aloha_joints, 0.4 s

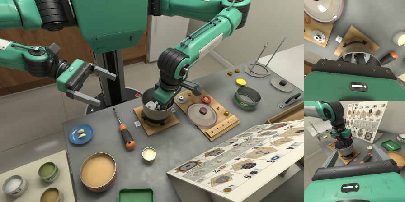R joints 127 72 -136 138 1 -13 -89, 510 -167 183, 63 73 -26, 76 -65 0, 110. L joints 100 20 -101 94 99 -82 -82, 580 25 62, -1 0 -100, 43 -90 0, 15. Torso joints 541. Base. Camera 906 -230 550, -58 35 -74, 46 89 6
[1.738, 0.353, -1.759, 1.641, 1.723, -1.430, -1.431, 0.13, 2.217, 1.250, -2.369, 2.413, 0.025, -0.220, -1.547, 1.00, 0.541, 0.000, 0.000, 0.000]

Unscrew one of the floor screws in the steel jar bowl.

[1.739, 0.352, -1.762, 1.645, 1.716, -1.427, -1.426, 0.00, 2.216, 1.250, -2.369, 2.413, 0.025, -0.220, -1.547, 1.00, 0.541, 0.000, 0.000, 0.000]
